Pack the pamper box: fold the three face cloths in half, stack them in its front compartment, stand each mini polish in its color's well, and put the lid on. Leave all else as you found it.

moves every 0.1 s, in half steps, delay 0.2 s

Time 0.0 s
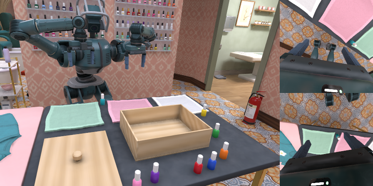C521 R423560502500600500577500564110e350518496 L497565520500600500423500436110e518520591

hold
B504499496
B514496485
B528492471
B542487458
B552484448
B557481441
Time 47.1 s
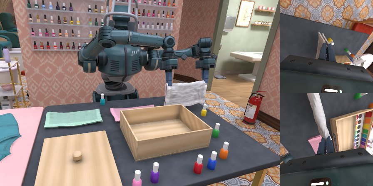C521 R542574475510596473532472410004e462519482 L595574494510596473532471410004e604543580

R475456452 L475456452496500498500
R469466445496500498500 L467464443496500498500
R462476437494500500500 L462476437494500500500e483460445
R454484428493500498500 L455486430494500500500
R451490428 L452490427494500497500
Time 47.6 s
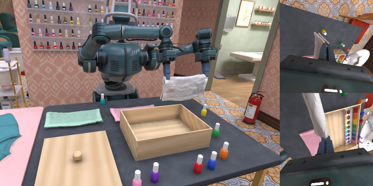C521 R535562462511595470531468411004e455516480 L588563481510595470532469411004e602534568

R450492427496500498500 L450492427494500497500
R450492424494502500500 L448492425493500498500
R453494424493500498500 L452494427
R457496426 L455494424494502500500
R460496426496500498500e469506487 L460496426494500497500
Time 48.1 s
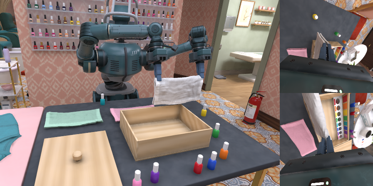C521 R522560443512593466531464412004e443516473 L576561462512593466531464412004e595526551

R462498426494502500500e478506490 L465498426494500497500
R467498428e483510491 L469500428496500498500
R471500426496500498500 L471500426494500500500
R472500425496500498500 L471502426
R472502428496500498500 L472502428496500498500
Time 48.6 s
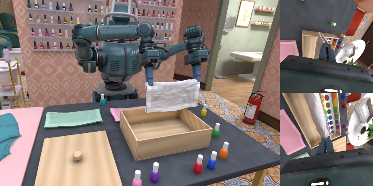C521 R513559424513592463530461413004e436518470 L566560442513592463531461413004e585523534

R475504434496500498500 L475504434496500498500
R477508439496500498500 L479506441496500498500
R485514454 L485514454
R492520467 L492522467
R498526480500500500500 L497528479500500500500
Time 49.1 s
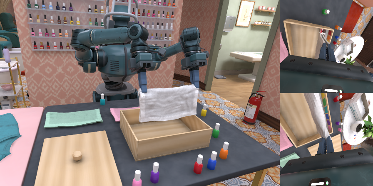C521 R506561406514591461530458414004e435523467 L560561425514591461530459414004e573524519

R499530487501500501500 L499530487
R499534493501500501500 L500532494501500501500
R500536497504500502500 L500536497504500502500e497508494
R501538499504500502500 L500538497504500502500
R501536499504500502500 L500534497504500502500
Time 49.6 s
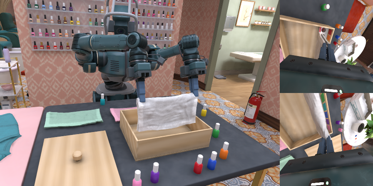C521 R505568402513591462530460414004e436528465 L559569421513592462531460414004e570528514

R500522500 L501522501
hold
hold
L500500500
hold
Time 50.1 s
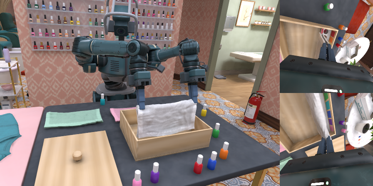C521 R505574402512593464531462413004e437531464 L559575421512593464531462413004e569530513

hold
hold
R500500500
hold
hold
